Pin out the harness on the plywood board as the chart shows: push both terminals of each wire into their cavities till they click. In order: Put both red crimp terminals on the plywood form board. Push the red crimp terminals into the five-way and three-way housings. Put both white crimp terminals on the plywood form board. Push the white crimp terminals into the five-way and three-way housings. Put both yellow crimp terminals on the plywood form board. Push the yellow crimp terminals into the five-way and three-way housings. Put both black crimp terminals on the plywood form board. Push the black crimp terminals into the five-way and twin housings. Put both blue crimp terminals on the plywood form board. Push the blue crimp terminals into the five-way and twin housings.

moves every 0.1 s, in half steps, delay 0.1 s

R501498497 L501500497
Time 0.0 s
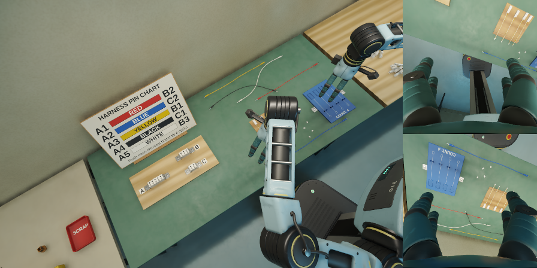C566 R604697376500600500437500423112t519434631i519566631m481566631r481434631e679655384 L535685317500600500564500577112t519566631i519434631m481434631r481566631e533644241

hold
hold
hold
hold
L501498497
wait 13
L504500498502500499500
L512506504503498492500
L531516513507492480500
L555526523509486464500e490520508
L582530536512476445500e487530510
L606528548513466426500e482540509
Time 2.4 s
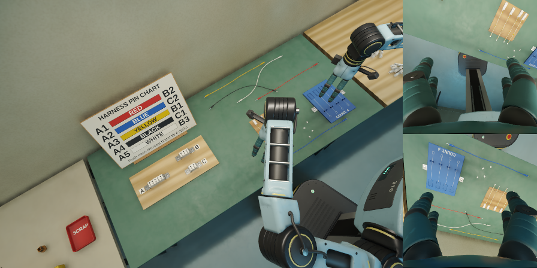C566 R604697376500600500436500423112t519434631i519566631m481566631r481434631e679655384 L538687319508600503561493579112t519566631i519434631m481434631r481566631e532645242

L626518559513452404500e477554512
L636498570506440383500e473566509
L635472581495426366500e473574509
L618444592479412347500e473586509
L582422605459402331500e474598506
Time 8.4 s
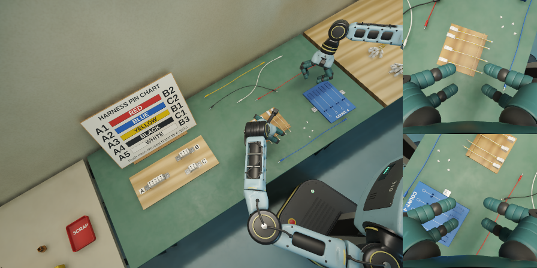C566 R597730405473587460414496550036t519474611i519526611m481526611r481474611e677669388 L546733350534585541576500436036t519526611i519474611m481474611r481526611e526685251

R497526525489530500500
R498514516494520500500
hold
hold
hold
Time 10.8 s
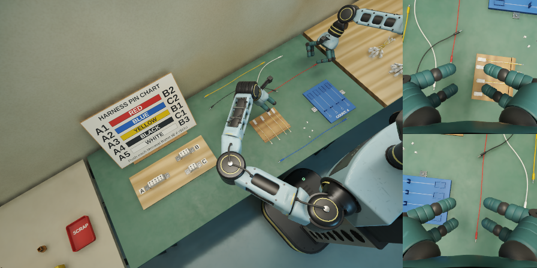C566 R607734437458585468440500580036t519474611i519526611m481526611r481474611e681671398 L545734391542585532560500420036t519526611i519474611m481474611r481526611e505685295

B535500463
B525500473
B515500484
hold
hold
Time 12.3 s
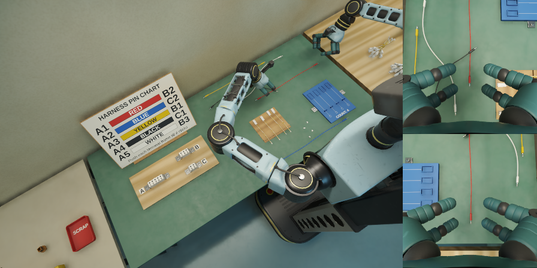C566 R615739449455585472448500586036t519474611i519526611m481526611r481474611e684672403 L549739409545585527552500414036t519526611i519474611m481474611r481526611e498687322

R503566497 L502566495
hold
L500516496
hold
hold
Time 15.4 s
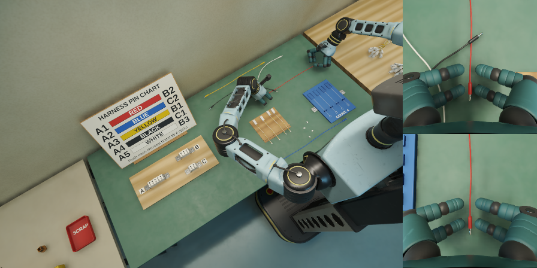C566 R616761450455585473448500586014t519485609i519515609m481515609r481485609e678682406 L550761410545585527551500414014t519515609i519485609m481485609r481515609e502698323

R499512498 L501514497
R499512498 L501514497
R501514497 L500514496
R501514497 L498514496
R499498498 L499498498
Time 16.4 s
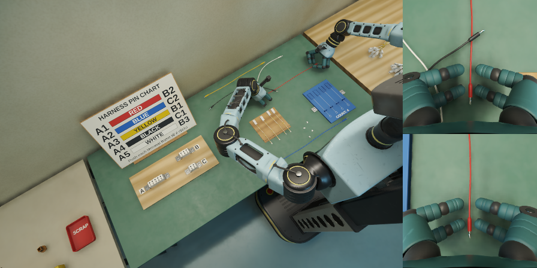C566 R616764450455585473448500586014t519485609i519515609m481515609r481485609e678683406 L550764410545585527552500414014t519515609i519485609m481485609r481515609e502699324

R501498497 L498498496
R503496497 L498498494
Rt500505500i500495500m500495500r500505500 L500496494502502499500t500495500i500505500m500505500r500495500
hold
R500496496t500505500i500495500m500495500r500505500 Lt500495500i500505500m500505500r500495500
Rt500505500i500495500m500495500r500505500 Lt500495500i500505500m500505500r500495500
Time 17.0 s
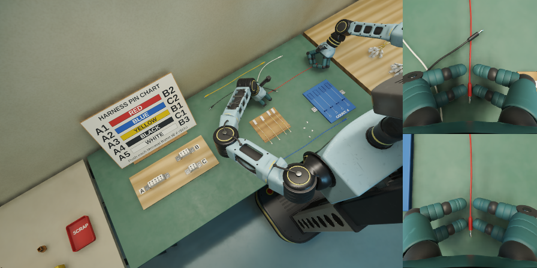C566 R616764450455585473448500586006t519489609i519511609m481511609r481489609e678683406 L550764410546585527551500414006t519511609i519489609m481489609r481511609e502699323

Rt500505500i500495500m500495500r500505500 Lt500495500i500505500m500505500r500495500
Rt500505500i500495500m500495500r500505500 Lt500495500i500505500m500505500r500495500
Rt500502499i500497498m500497498r500503498 Lt500499499i500502499m500502499r500498499
Rt500503498i500496497m500496497r500504497 Lt500499499i500502498m500502498r500498498
R498498496t500501499i500497498m500498498r500502498 L498498496
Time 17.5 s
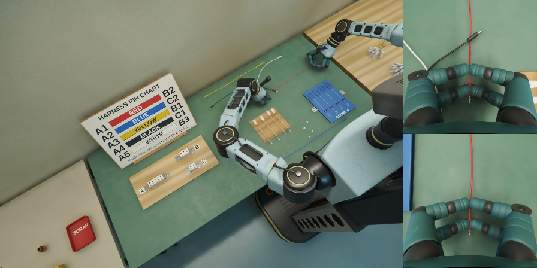C566 R616763450455585473448500586000t519494610i519507609m481507609r481493610e678683406 L550763410546585527551500414000t519506609i519493610m481493609r481507609e502699323

R500490496501496502500t500501499i500498498 L500490494500504500500t500499499
R504480490501490502500 L504482488500508500500
R511478478500484500500 L511478478500514500500
R518480465500478500500 L519480466500520500500
R524484458500476500500t500501499 L526486457500522500500
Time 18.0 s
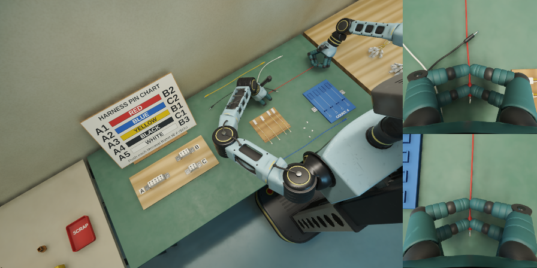C566 R617761448456585470444500583000t519494609i519507609m481507609r481493609e679682406 L551761408547585525547501412000t519506609i519493609m481493609r481507609e501699323

R524484453500476500500 L526486453500524500500
R523478456500474500500 L526480457500524500500
R520468459500476500500 L525468460499524498500
R521456461500482500500 L523456460
R522446459t500500499i500499499 L523446460
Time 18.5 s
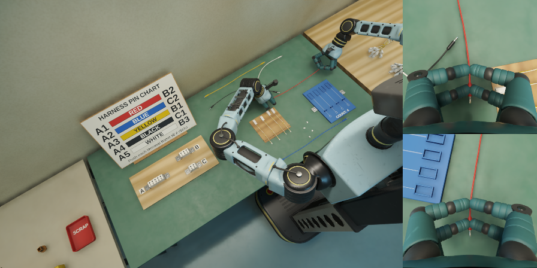C566 R622757440461585464431499573000t519494609i519507609m481507609r481493609e685681403 L556757400550585518533501406000t519506609i519493609m481493609r481507609e499698320

R523438456 L524438458500504500500e479466485
R522440459 L522440459
R516454470497498499500 L518456469
hold
L503490492
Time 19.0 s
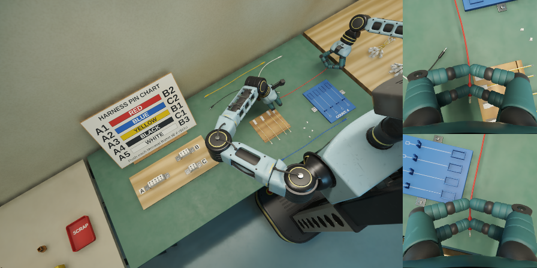C566 R626747433462585463429499571000t519493608i519507609m481507609r481493609e694678398 L560747393550585517530501405000t519506609i519493609m481493609r481507609e495692317

Rt500501500i500498499
Rt500502500
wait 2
Rt500501499
R496498491 L496498491
R486496476 L488496475
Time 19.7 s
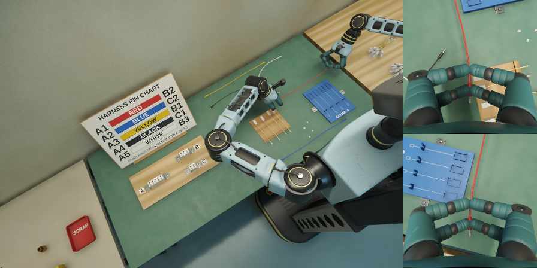C566 R626746433463585462429500570000t519494609i519507609m481507609r481493609e694678397 L560746393551585517530501405000t519506609i519493609m481493609r481507609e495692317

R473492450 L473492450500502500500
R458486424500498500500e514492488 L456488425e480498463
R445484402 L445486402e456488408
R438482389 L438484389498502501500
R434482385500498500500 L435484382
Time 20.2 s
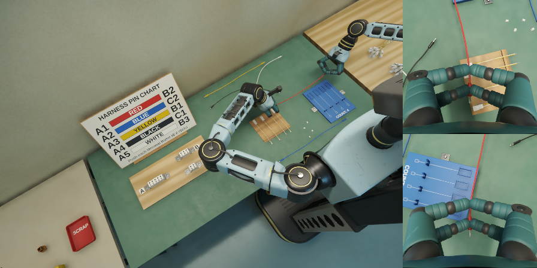C566 R620745422463585462428500570000t519494609i519507609m481507609r481493609e696677395 L554745381551585516529501404000t519506609i519493609m481493609r481507609e490691308

R433482383501496502500 L435482382497504499500
R435482382 L435482382
R434482380 L435482382497504499500
R438482385498498501500i500499499e478490515 L437484388498504501500
R447484403498498501500e475486519 L448486405498504501500
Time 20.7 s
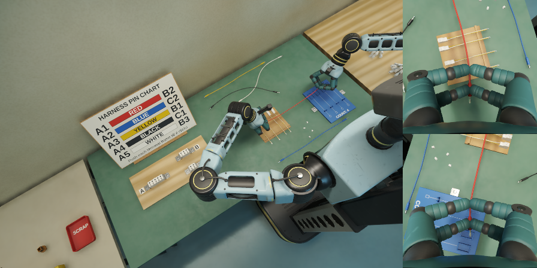C566 R607742399464585462427499569000t519494609i519507609m481507609r481493609e697677395 L541742359551585515528501404000t519506609i519493609m481493609r481507609e484687283

R461488425 L460490428
R477494455 L476494456
L489496479
hold
hold
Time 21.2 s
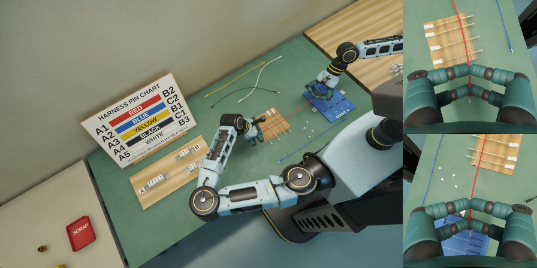C566 R600740388464585462427500568000t519494609i519507609m481507609r481493609e694675397 L535740348551585514527500404000t519506609i519493609m481493609r481507609e485685267

hold
hold
hold
Ri500498499
R500500500
hold
hold
R502500499
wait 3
B500502500
B499508500
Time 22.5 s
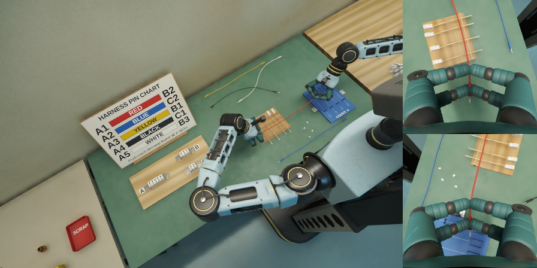C566 R600740388464585461427500568000t519494609i519507609m481507609r481493609e694675397 L535740348551585514527500404000t519506609i519493609m481493609r481507609e485684267

R499498498 B498516500
Li500501499 B497524500
B497531500
B496538500
B495545500
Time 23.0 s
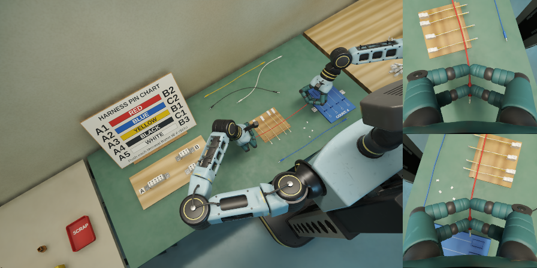C566 R591740381464585461427500568000t519494609i519507609m481507609r481493609e686675392 L526740341551585514527500404000t519506609i519493609m481493609r481507609e477684261

Li500502499 B494551500
B494556500
B493560500
B493564500
B493567500
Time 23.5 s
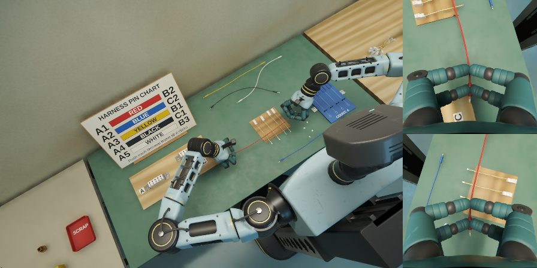C566 R569740363464585461427500568000t519494609i519507609m481507609r481493609e664675374 L503740323551585514527500404000t519506609i519493609m481493609r481507609e455684244

B492570500
B492571500
B492571500
B492571500
B492570500
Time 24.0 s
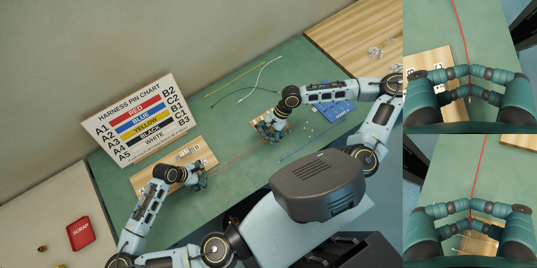C566 R539740340464585461427500568000t519494609i519507609m481507609r481493609e635675352 L473740300551585514527500404000t519506609i519493609m481493609r481507609e426684222

B493568500
B493565500
B493561500
B494556500
B494551500
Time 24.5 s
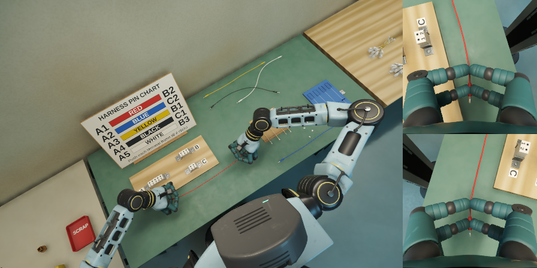C566 R511740318464585461427500568000t519494609i519507609m481507609r481493609e607675330 L445740278551585514527500404000t519506609i519493609m481493609r481507609e398684200

B495546500
B496539500
B496532500
B497525500
B498518500
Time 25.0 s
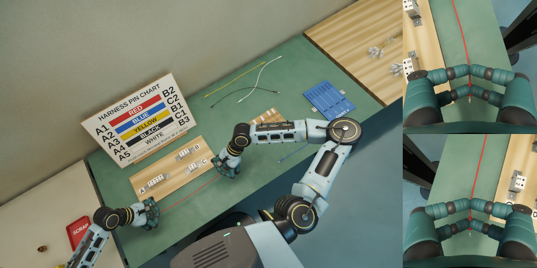C566 R494740305464585461427500568000t519494609i519507609m481507609r481493609e589675316 L429740265551585514527500404000t519506609i519493609m481493609r481507609e380684185

B499510500
hold
hold
hold
hold
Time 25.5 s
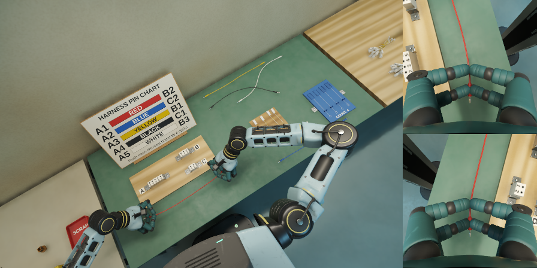C566 R492740303464585461427500568000t519494609i519507609m481507609r481493609e585675312 L426740263551585514527500404000t519506609i519493609m481493609r481507609e376684182

hold
R498510496502492499500 L501510497501508502500
R498524494501482497500 L503524497501518502500
R492538490503470497500 L501538497500530504500
R484546487503460497500 L499548498500540504500
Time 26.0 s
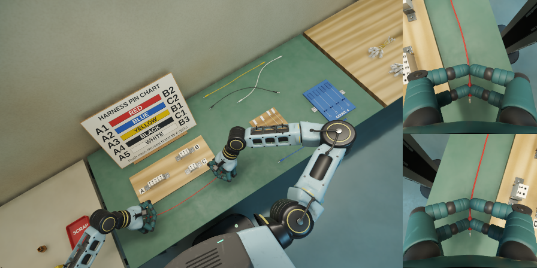C566 R492742303466585460423500564000t519494609i519507609m481507609r481493609e584675313 L426742263551585511522500402000t519506609i519493609m481493609r481507609e376685183

R474546485505454496500 L492546497500546506500
R466538481506452498500 L490538497500548506500
R459526480507450497500 L486524497501550508500
R452514478508450499500 L482514499501550508500
R446506479508450499500t500500499e396492532 L480506499501550508500
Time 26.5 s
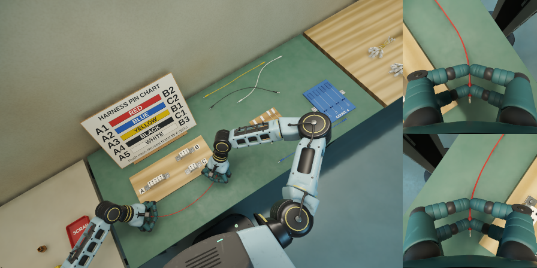C566 R486750300482587454407500538000t519494609i519507609m481507609r481493609e570676321 L424750262549587496491500400000t519506609i519493609m481493609r481507609e375688191

R442502478508450499500e396488525 L477504501501550508500
R436500476506450500500 L477502501501550508500e501498545
R434500475506450500500 L477502503503550507500
R434498475507452501500 L480500504502550506500
R434500475507452501500t500501500 L483500505502552506500
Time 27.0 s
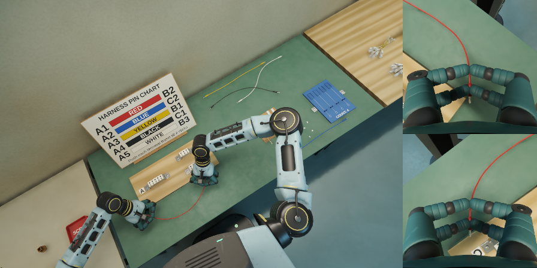C566 R475751296499589455400501505000t519493608i519506609m481507609r481493609e549674326 L420751262541589482459500409000t519506609i519493609m481493609r481507609e375689199

R436502474507452501500 L486502508502552506500
R437504474507450501500 L490504508505552507500
R440504475508450503500t500502499i500498499 L496504510505550507500
R444504475508450503500 L503504512505550507500
R449502475508452503500 L510504513505550507500
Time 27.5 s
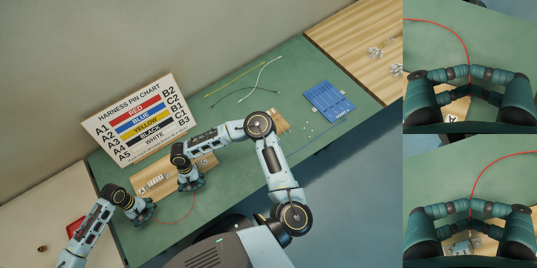C566 R463752291512591461404501472000t519493609i519506609m481507609r481493609e529676325 L417751264530591472430501428000t519506609i519493609m481493609r481507609e376689207

R455504479506454504500e425506474 L515506515506548504500
R465518495505466502500e439510477 L508516520503536503500
R474534511503480503500t500501499e459516484 L498532527
R482548518i500499499 L493546526
R489552520 L491552521503502501500
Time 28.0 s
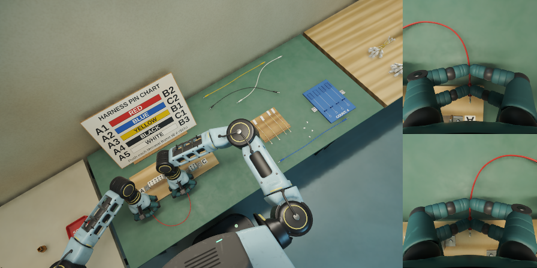C566 R455755290520593468414501449000t519494609i519506609m481507609r481493609e516677320 L417755268520592467415500448000t519506609i519493609m481493609r481507609e378691215

R494540511 L495542513
R499524507
hold
hold
R502500499
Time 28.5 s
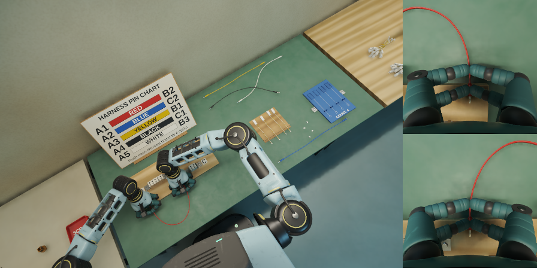C566 R453761292520593468414500449000t519494608i519507609m481507609r481493609e513682319 L416761270520593468414500449000t519506609i519493609m481493609r481507609e380694217

hold
hold
hold
L504498498
hold
L504498500
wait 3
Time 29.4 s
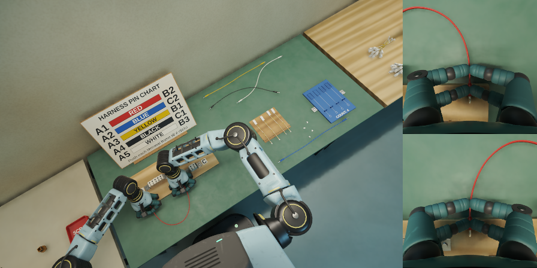C566 R453761292519593468414500449000t519494608i519507609m481507609r481493609e513682319 L416761270519593468414500448000t519506609i519493609m481493609r481507609e380694217

hold
Rt500498500i500501499m500501499r500499499 Lt500502499i500499499m500499499r500501499
Rt500493500i500506500m500506499r500494499 Lt500507500i500494500m500494500r500506500
Rt500491501i500509501m500509500r500491500 Lt500510500i500491500m500491500r500509500
Rt500492501i500508501m500509501r500492501 Lt500508501m500491501r500508501
Rr500495500
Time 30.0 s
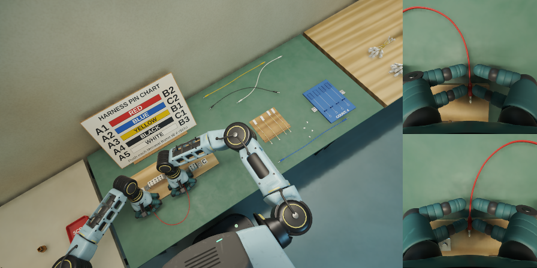C566 R453761292519593468414500449010t519486609i519513609m481513609r481487609e513682319 L416761270520593468414500448011t519514609i519487609m481487609r481513609e380694217

Rm500503500r500497500
Lm500499500
Lr500501500
hold
hold
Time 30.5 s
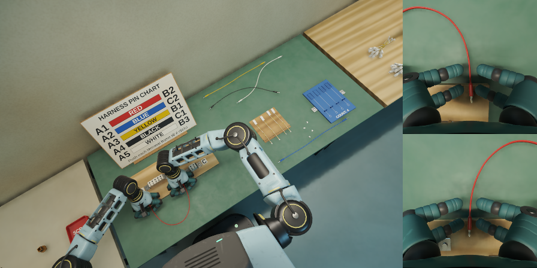C566 R453761292519593468414500449017t519483610i519516609m481517609r481483609e513682319 L416761270520593468414500448016t519516609i519484609m481483609r481516609e380694217

hold
hold
R503500497506500504500 L505500496506498504500
R505502491514502507500 L506502493513496510500
R506506489525506514500 L508504488522494517500
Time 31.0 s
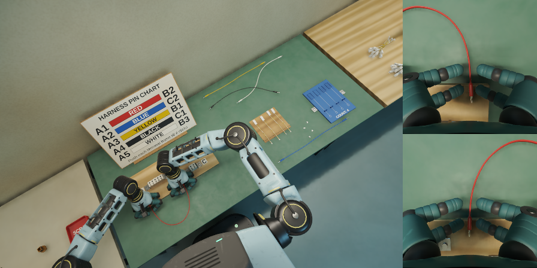C566 R453761292519593469414500449017t519483610i519516609m481517609r481483609e513681319 L417761270519593470415500448016t519516609i519484609m481483609r481517609e380694217

R507508486534508519500 L508508488531492522500
R508510488539508521500 L508510488536490524500
R507512486540508523500e499458498 L509512490538490525500
R506512489541510522500e491456493 L508514493538490525500
R505514491540508523500t500504500i500496500m500496500r500504500e482460488 L509514494538490525500t500496500i500504500m500504500r500496500
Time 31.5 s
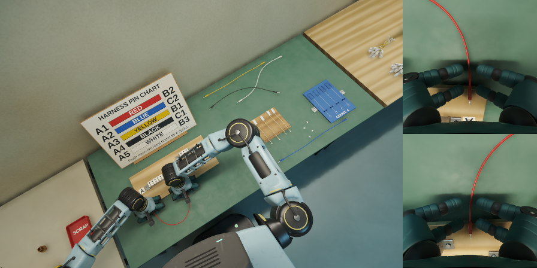C566 R454764290506599491412501453017t519483610i519516609m481517609r481483609e515676320 L417764268505599490418499443016t519516609i519484609m481483609r481517609e378693210

R504516494531506518500t500503498i500496498m500496498r500504498 L507514497532492519500t500497499i500503499m500504498r500496498
R504516494521504513500t500503500i500497500m500496500r500504500 L506514498521496513500t500497500i500503500m500503500r500497500
Rt500503499i500496498m500496498r500504498 L506510498511498506500t500497498i500504498m500505497r500495497
Rt500500501i500500501m500500501r500500501 L504506498t500500501i500500501m500500501r500500501
R502502499t500500501m500500501r500500501 Lt500500501i500500501m500500501r500500501
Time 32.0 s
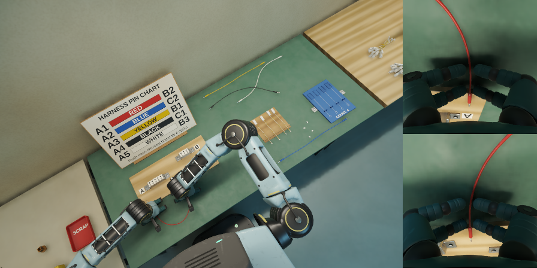C566 R454766290496600508410500457008t519488609i519512608m481512608r481488608e512671318 L418766268494600507420500440008t519512608i519488608m481488608r481512608e377694205

Rt500505500i500496501m500496501r500504501 Lt500496501i500504501m500504501r500496501
Rt500505500 Lt500495500
Rt500505500i500495500m500495500r500505500 Lt500495500i500505500m500505500r500495500
Rt500505500i500495500m500495500r500505500 Lt500495500i500505500m500505500r500495500
Rt500505500i500495500m500495500r500505500 Lt500495500i500505500m500505500r500495500
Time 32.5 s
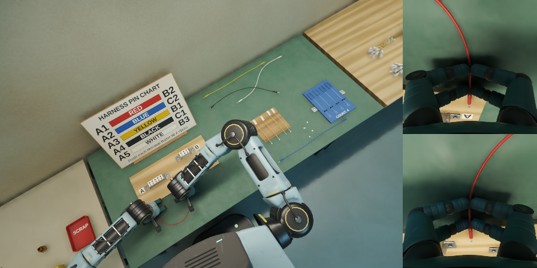C566 R454767290496600508410500457000t519492609i519508609m481508609r481492609e512671318 L418767268494600507420500440000t519508609i519492609m481492609r481508609e377694205

Rt500505500i500495500m500495500r500506500 Lt500494500i500505500m500505500r500495500
R502496499t500506499i500494499m500499499r500501499 L502496499t500494499i500506499m500501499r500499499
R504480498t500504499 L504480498t500497497i500504497m500505496r500495496e496486502
R506460498496502502500t500505495i500492494m500491493r500509493 L506460498498498496500t500493493i500511491m500511491r500488491
R506442498484510504500t500509491i500486488m500486489r500514489 L507442497498490486500t500489489i500516485m500516486r500484486
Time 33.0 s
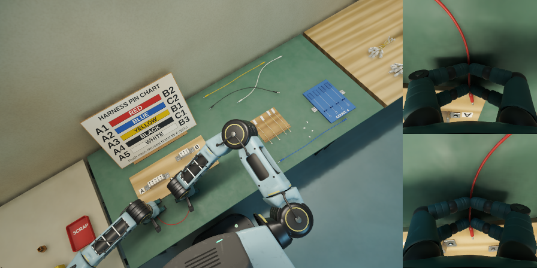C566 R454765290496600508410500457000t519495612i519507612m481508611r481492611e512670318 L418765268494600507420500440000t519505611i519493611m481492611r481508611e377693205

R506434500473516509500t500512488i500482482m500482484r500518484 L510432498495484472500
R505434502463522511500i500483484m500483485r500517485 L511432500493478462500i500516487m500516486r500484486
R505434507458524513500 L512434504491476456500i500516486m500516486r500484486
R504436509456526514500t500510491 L511436506490474454500
R505438513454526514500e579512520 L512438508490474454500
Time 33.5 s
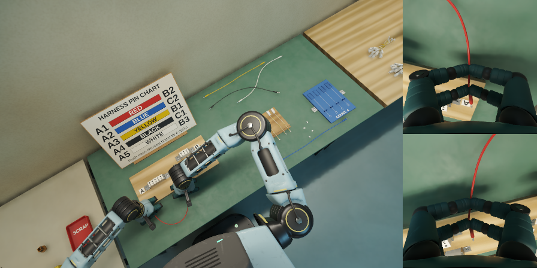C566 R455753290490599490406487469000t519496609i519506610m481506610r481494610e523668322 L420753268514599504429513430000t519504609i519494609m481494609r481505609e375689200

R504442516454526514500e578514516 L511440511490474454500
R506444519454526514500e579522513 L511442511492474454500
R505446522456526514500 L509446511492474454500
R506448526456526514500 L508448514492474454500
R505452528456526514500 L506450515492474454500
